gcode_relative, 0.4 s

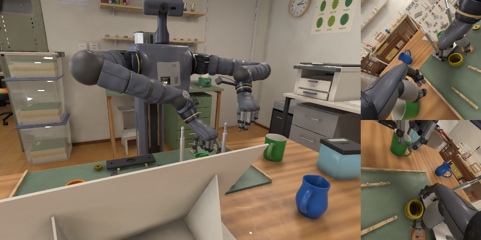R 462 -40 62, 0 0 -100, 86 51 0, 66, tips 15 6 124, 24 87 126, 6 87 126, -10 41 66, -21 39 60. L 473 127 140, 0 0 -100, -86 52 0, 11, tips 15 -34 124, 24 -60 126, 6 -60 126, -10 -40 66, -21 -39 59. Base. Camera 977 -500 411, -79 53 -31, 55 84 2

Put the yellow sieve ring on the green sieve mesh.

T1 G91 G1 X-0.2 Y-0.7 Z-24.7 A0.0 B0.0 C0.0 S66.4
